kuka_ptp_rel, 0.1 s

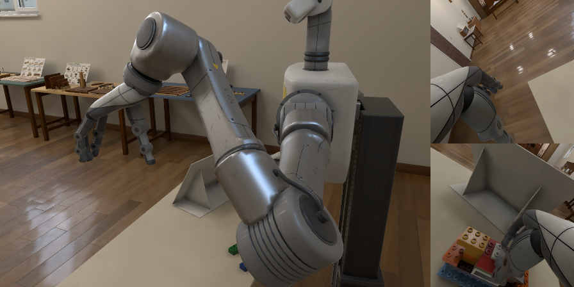R joints -44 66 -16 87 13 9 61, 217 -653 115, 4 14 -99, 98 -19 1, 13, tips 16 31 122, 18 71 123, 7 49 69, -11 47 61. L joints -3 83 48 139 93 -99 44, 401 450 667, 0 0 -100, -100 0 0, 104, tips 9 10 133, 25 -112 135, 6 -113 135, -11 -113 131. Torso joints 905. Base. Camera 75 1019 917, 23 -91 -34, -97 -24 -2

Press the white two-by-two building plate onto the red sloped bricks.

R: PTP_REL {A1 0.33, A2 -0.13, A3 -0.31, A4 -0.38, A5 0.04, A6 0.16, A7 -0.09}
R: GRIP(0.0)
L: PTP_REL {A1 0.03, A2 0.08, A3 -0.06, A4 0.02, A5 0.02, A6 0.04, A7 0.08}
